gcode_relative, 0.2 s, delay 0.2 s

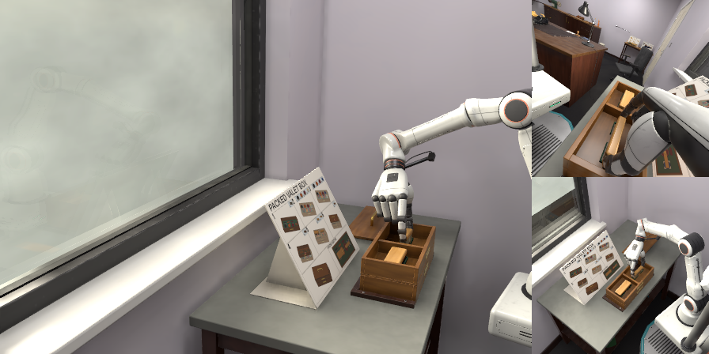R 472 72 109, -27 6 -96, -21 97 12, 64, tips 21 9 177, 21 124 178, 9 64 89, -14 60 80, -31 60 72. Base. Camera -90 1534 703, 58 -77 -27, -80 -60 1

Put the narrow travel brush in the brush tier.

G91 G1 X-0.1 Y1.6 Z-1.0 A-1.8 B-0.3 C-0.1 S49.1
